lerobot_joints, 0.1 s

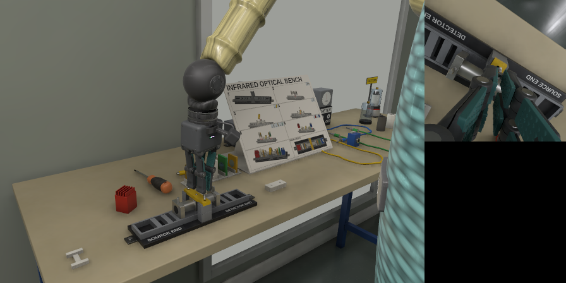R joints 139 41 13 131 91 39 -101, 552 -309 104, 7 -2 -100, 22 98 0, 8. Torso joints 777. Camera 213 299 433, 43 -85 -32, -89 -45 0
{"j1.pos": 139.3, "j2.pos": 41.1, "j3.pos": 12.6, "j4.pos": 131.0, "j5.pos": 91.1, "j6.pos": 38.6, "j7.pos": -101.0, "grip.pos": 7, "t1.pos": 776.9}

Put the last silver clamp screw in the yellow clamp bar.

{"j1.pos": 139.4, "j2.pos": 41.3, "j3.pos": 12.3, "j4.pos": 131.0, "j5.pos": 90.9, "j6.pos": 38.5, "j7.pos": -101.1, "grip.pos": 5, "t1.pos": 776.8}
